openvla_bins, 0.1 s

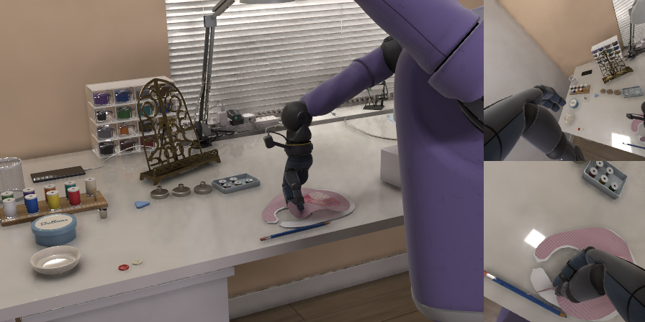R 131 101 1464, 22 88 -43, -16 46 87, 0, tips 17 36 106, 26 42 108, 7 42 108. L 59 -336 1159, 4 95 32, 93 8 -35, 83, tips 17 11 104, 26 -92 107, 7 -92 107. Camera 601, -4 -95 -32

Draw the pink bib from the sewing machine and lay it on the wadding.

128 128 127 127 125 127 0 128 128 128 128 128 128 128 128 128 128 128 128 128 128 128 255 128 128 128 128 128 128 128 128 128
